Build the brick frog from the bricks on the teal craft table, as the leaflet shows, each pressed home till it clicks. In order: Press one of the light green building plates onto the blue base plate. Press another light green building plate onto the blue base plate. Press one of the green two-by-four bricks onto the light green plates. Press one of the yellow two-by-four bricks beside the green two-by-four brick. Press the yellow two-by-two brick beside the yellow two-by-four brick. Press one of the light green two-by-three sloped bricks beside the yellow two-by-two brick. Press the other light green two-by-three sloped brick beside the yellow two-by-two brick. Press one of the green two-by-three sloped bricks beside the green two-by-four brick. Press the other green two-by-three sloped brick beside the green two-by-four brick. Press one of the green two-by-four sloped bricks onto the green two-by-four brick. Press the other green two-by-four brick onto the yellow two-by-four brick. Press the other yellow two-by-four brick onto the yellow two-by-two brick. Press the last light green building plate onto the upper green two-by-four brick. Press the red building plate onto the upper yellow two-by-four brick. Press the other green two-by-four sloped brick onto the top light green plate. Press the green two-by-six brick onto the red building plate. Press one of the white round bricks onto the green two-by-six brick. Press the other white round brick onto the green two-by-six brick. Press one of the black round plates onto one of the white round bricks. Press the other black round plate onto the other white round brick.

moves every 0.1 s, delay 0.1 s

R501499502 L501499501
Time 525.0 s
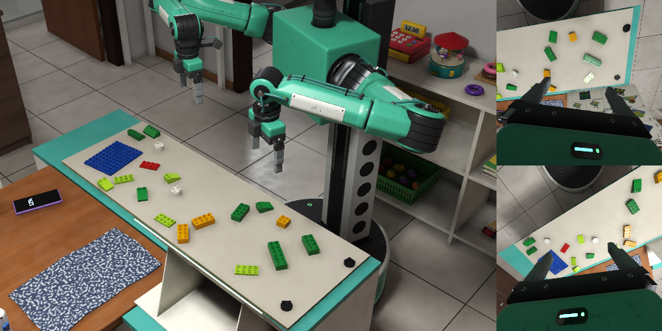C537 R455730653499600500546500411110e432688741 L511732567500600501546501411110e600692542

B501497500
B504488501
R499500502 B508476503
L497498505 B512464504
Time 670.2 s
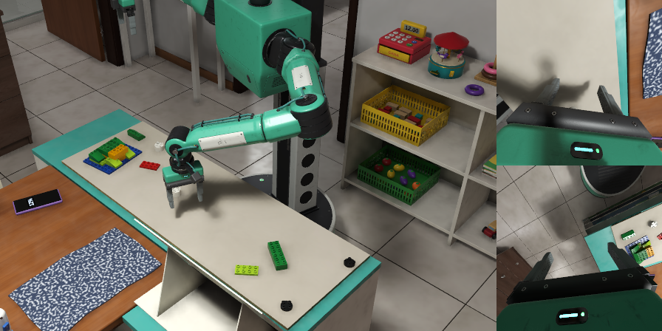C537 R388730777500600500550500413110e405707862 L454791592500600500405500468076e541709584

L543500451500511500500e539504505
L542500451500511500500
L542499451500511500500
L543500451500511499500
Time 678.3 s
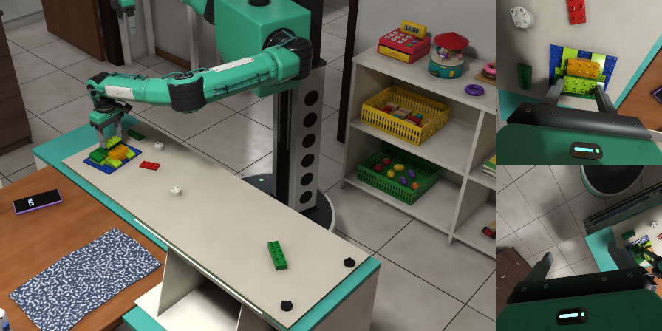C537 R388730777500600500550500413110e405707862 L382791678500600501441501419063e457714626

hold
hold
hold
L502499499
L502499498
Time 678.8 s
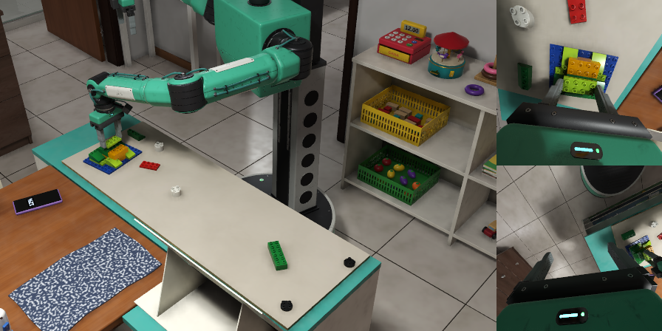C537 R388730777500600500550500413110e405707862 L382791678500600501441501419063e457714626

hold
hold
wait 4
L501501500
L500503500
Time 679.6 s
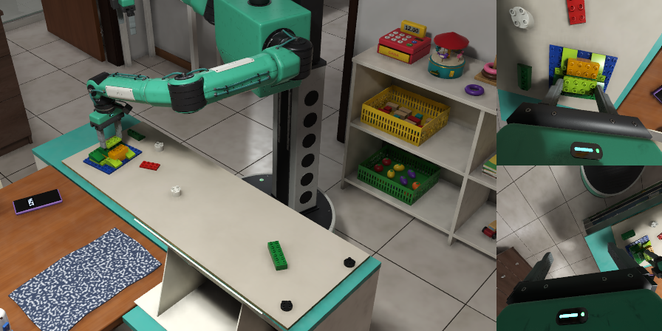C537 R388730777500600500550500413110e405707862 L382791677500600501441501419063e458714625

L499506500
L499507500e496503505
L499505500
L499503499
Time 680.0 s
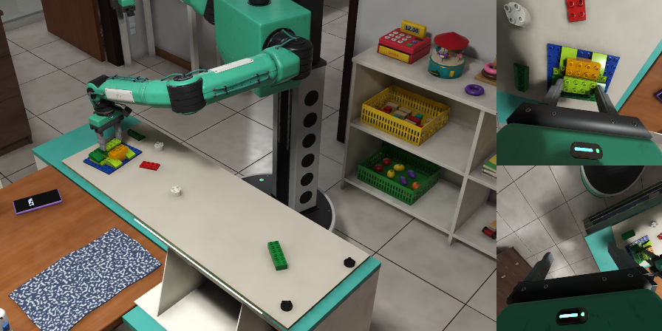C537 R388730777500600500550500413110e405707862 L382794678500600501441501419063e457716626

L500509500
L500514500
L501515500
hold
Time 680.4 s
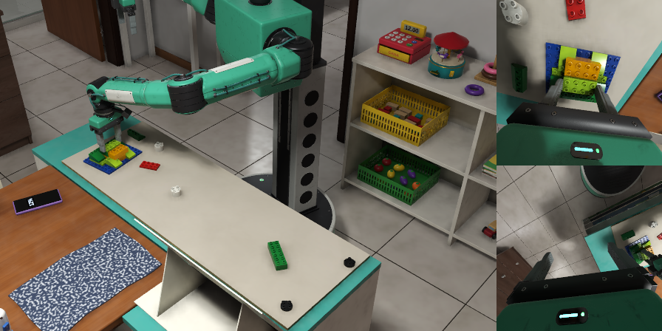C537 R388730778500600500550500413110e405707862 L381795678500600501441501419063e456716627

L501506499
L501501499
L501500499
hold
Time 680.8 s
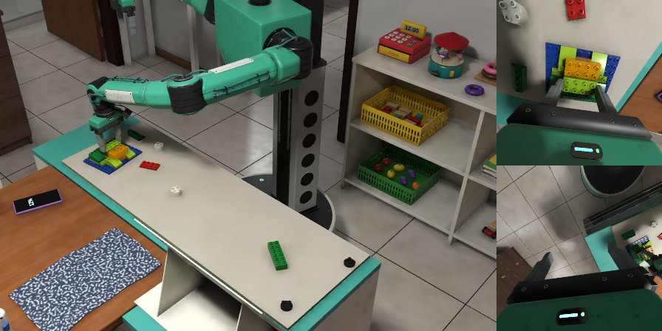C537 R388730777500600500550500413110e405707862 L381795678500600501441501419063e457717627

hold
hold
L501500500500500500514
hold
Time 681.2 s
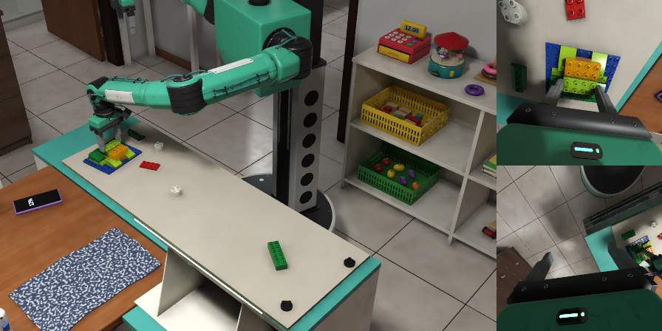C537 R388730778500600500550500413110e405707862 L381795677500600501441501419063e457717626

hold
hold
L502497500
L504491499500502500500
L506484498500505500500
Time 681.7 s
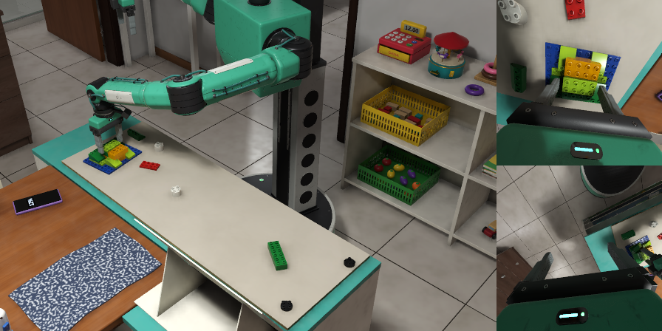C537 R388730777500600500550500413110e405707862 L381795678500600501441501419077e457717627

L513484495500513500500e507490491
L521489491500521500500e512491485
L529495488500528500500e516496480
L532497486500532499500e521496477
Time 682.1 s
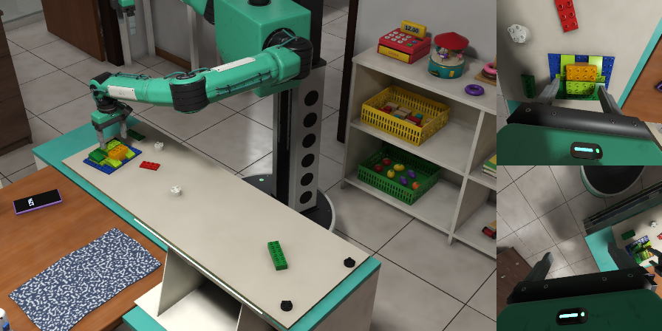C537 R388730778500600500550500413110e405707862 L384790676500600501431500428077e460713622

L534499486500534499500
L534500487500535499500
L533500487500535500500
L534503487500534500500e523498480
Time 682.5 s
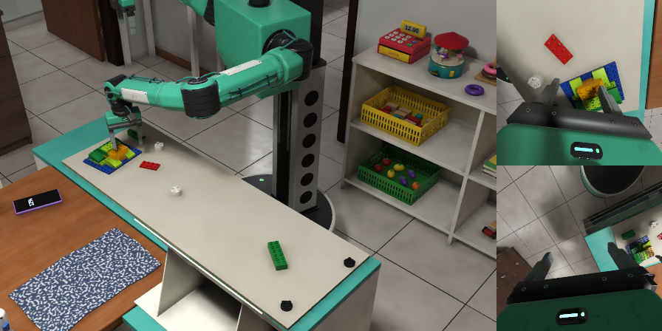C537 R388730777500600500550500413110e405708862 L399790670500600500404500473077e469711612

L532507487500532499500
L528510488500529499500
L521516492500522499500
L513517495500513500500
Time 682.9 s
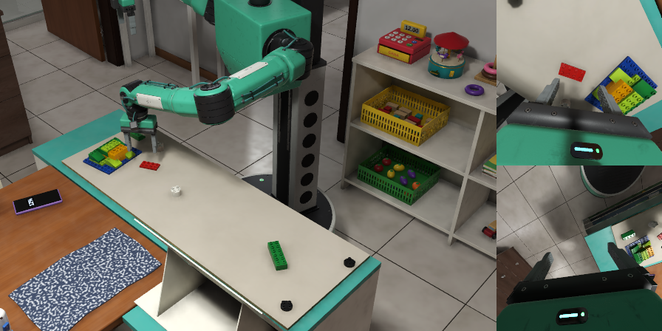C537 R388730777500600500550500413110e405708862 L412792664500600500402500519077e479712604

L507511498500506500500
L503504499
hold
hold
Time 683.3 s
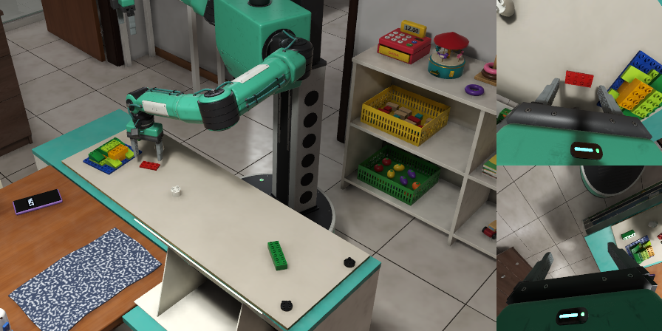C537 R388730777500600500550500413110e405708862 L415797663500600500405500532077e481714602

hold
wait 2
L501510500
L502520500
L502521500
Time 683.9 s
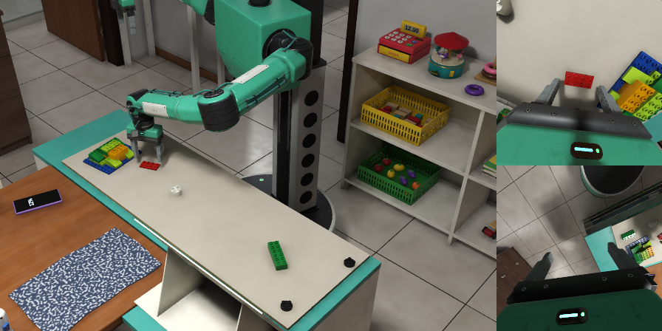C537 R388730778500600500550500413110e405708862 L415800663500600500405500531077e480715603

L502513500
L501507500e496502503
L501504500
hold
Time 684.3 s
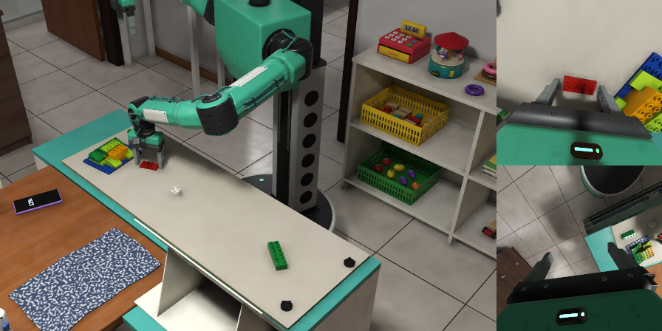C537 R388730777500600500550500413110e405708862 L415806663500600500405500531077e480719603

hold
L501500499500500500460
L501500500500501500460
L502499500500501500460
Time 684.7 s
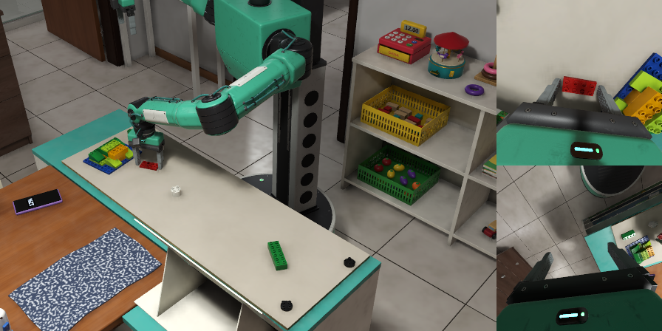C537 R388730777500600500550500413110e405708862 L415806663500600500405500531064e479719603

L502499500500500500490
L501499499500500500490
L501499500500500500490
L501499500
hold
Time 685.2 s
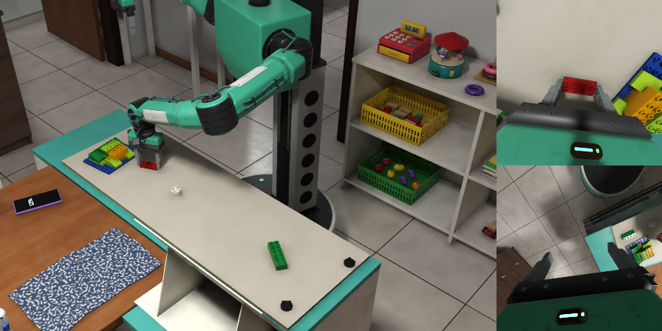C537 R388730777500600500550500413110e405708862 L415806663500600500405500532063e479719603

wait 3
L501489500
L500477500500498501500
L494468502500491501500
L488466504500483500500
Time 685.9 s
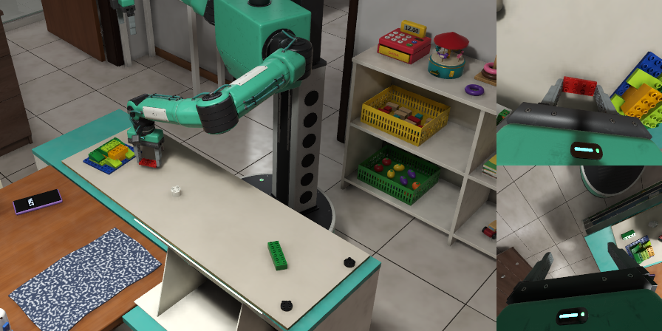C537 R388730777500600500550500413110e405708862 L415802663500600500405500531063e480717603

L482472506500474500500e486487511
L477481507500468500500e484490513
L475490508500465500500e480497516
L474495507500464501500e481500516
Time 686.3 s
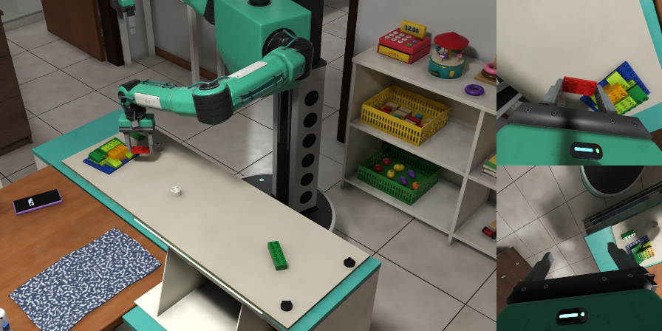C537 R388730778500600500550500413110e405707862 L408791666500600500400500497063e476711606

L474497507500464501500
L475499507500465501500
L476498508501466501500
L479500507501469501500
